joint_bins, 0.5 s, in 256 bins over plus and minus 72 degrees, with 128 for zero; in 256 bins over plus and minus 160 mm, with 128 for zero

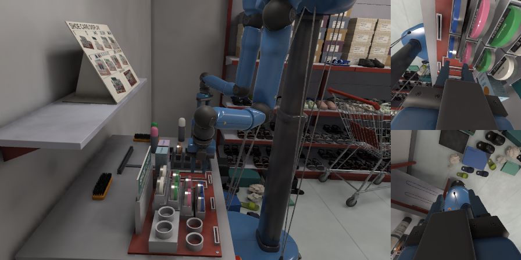R joints 52 -2 101 1 -99 0, 295 -484 927, 1 0 -100, -79 -62 -1, 59. L joints 41 -3 106 12 -109 52, 341 390 953, 4 -22 -98, 100 0 4, 31. Torso joints 836. Base. Camera 381 1239 1421, -2 -94 -35, -100 0 5

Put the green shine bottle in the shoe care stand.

128 128 128 128 128 128 161 96 129 145 133 131 161 167 128 128 128 128
